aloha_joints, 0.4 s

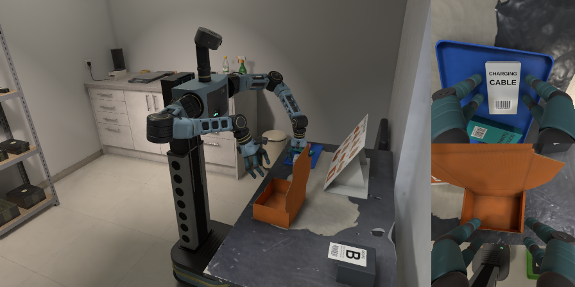R joints 118 76 -124 139 -110 62 -24, 420 -216 227, 41 14 -90, 6 -99 -12, 69, tips 18 -43 131, 19 43 131, -19 43 131, -19 -43 131. L joints 86 58 -122 97 -98 55 -129, 437 312 21, 0 0 -100, -99 -16 0, 65, tips 18 41 131, 19 -40 131, -19 -41 131, -19 41 131. Torso joints 720. Base. Camera 837 -1270 856, -46 79 -41, 87 48 -7
[1.495, 1.016, -2.130, 1.696, -1.709, 0.960, -2.244, 0.58, 0.018, 0.041, 0.131, 0.019, -0.040, 0.131, -0.019, -0.041, 0.131, -0.019, 0.041, 0.131, 2.064, 1.320, -2.170, 2.426, -1.928, 1.088, -0.424, 0.62, 0.018, -0.043, 0.131, 0.019, 0.043, 0.131, -0.019, 0.043, 0.131, -0.019, -0.043, 0.131, 0.720, 0.000, 0.000, 0.000]

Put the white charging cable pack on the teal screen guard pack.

[1.504, 1.015, -2.140, 1.697, -1.707, 0.955, -2.241, 0.50, 0.018, 0.036, 0.131, 0.019, -0.035, 0.131, -0.019, -0.036, 0.131, -0.019, 0.036, 0.131, 2.065, 1.320, -2.169, 2.426, -1.926, 1.089, -0.425, 0.62, 0.018, -0.042, 0.131, 0.019, 0.043, 0.131, -0.019, 0.042, 0.131, -0.019, -0.042, 0.130, 0.719, 0.000, 0.000, 0.000]
